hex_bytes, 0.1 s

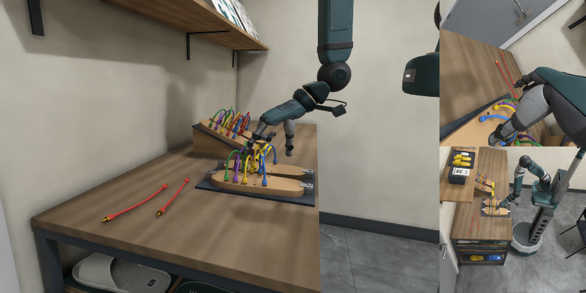R 128 173 655, -18 97 17, -98 -15 -15, 70, tips 15 -10 123, 17 104 124, 6 44 77. Base. Camera 307, 0 25 97, 100 -1 0

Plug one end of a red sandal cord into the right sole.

8008008008008008003F4800800800800800800800800800800800800
